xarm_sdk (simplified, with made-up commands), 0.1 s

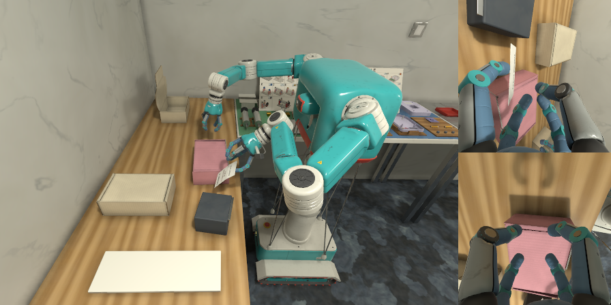R 528 -70 148, 16 1 -99, -78 62 -12, 50, tips 0 -32 124, 32 0 123, 0 31 123, -32 0 123. L 436 216 180, 77 9 -64, 37 76 54, 11, tips 0 11 123, 50 0 123, 0 -14 123, -14 0 123. Base. Camera 454 892 692, -1 -81 -59, -100 0 3
right.set_servo_cartesian([528.3, -70.0, 148.3, -172.9, 6.3, -127.6])
right.set_gripper_position(334)
right.move_thumb(0.0, -31.6, 123.6)
right.move_index(31.9, 0.0, 123.1)
right.move_middle(0.0, 31.4, 123.4)
right.move_ring(-31.5, 0.0, 123.4)
left.set_servo_cartesian([435.7, 216.2, 179.7, 139.7, 33.3, 129.3])
left.set_gripper_position(75)
left.move_thumb(0.0, 10.6, 123.3)
left.move_index(49.6, 0.0, 123.2)
left.move_middle(0.0, -13.9, 123.4)
left.move_ring(-13.8, 0.0, 123.4)
base.move(0.0, 0.0, 0.0)

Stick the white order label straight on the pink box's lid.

right.set_servo_cartesian([528.4, -70.1, 148.2, -172.9, 6.3, -127.6])
right.set_gripper_position(330)
right.move_thumb(0.0, -30.8, 123.3)
right.move_index(31.6, 0.0, 123.0)
right.move_middle(0.0, 32.0, 123.1)
right.move_ring(-31.8, 0.0, 123.8)
left.set_servo_cartesian([435.3, 214.7, 179.6, 137.9, 34.3, 128.3])
left.set_gripper_position(9)
left.move_thumb(0.0, 5.6, 123.3)
left.move_index(49.9, 0.0, 123.2)
left.move_middle(0.0, -7.9, 123.4)
left.move_ring(-7.8, 0.0, 123.4)
base.move(-0.1, 0.0, 0.0)
